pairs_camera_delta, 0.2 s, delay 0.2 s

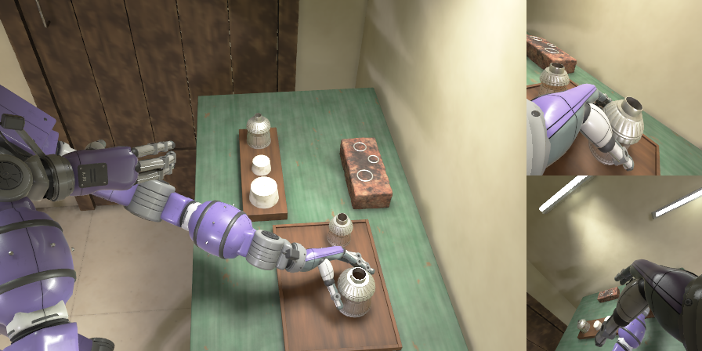R -210 -46 833, 15 -28 95, 99 7 -13, 96, tips 15 -12 123, 21 106 124, 4 106 125, -13 107 122. L 203 248 1142, 64 77 -1, -66 55 -51, 96, tips 15 12 123, 21 -105 125, 4 -106 126, -12 -107 122. Base. Camera 1060, -1 -69 -72

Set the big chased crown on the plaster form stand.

L: grip=-25 thumb thumb_x=+0 thumb_y=-18 thumb_z=+2 index index_x=+0 index_y=+14 index_z=+1 middle middle_x=+0 middle_y=+16 middle_z=+0 ring ring_x=+0 ring_y=+17 ring_z=+0
